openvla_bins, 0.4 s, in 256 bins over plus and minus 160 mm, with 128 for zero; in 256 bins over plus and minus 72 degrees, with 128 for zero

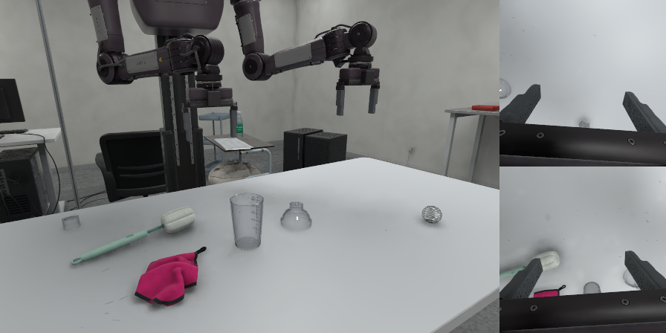R -101 -85 766, 2 96 27, 93 -12 36, 110. L 322 -169 871, 2 96 27, 93 -12 36, 110. Base. Camera 336, -2 -96 -27

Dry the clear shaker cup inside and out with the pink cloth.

128 128 128 128 128 128 255 128 128 128 128 128 128 255 174 95 138
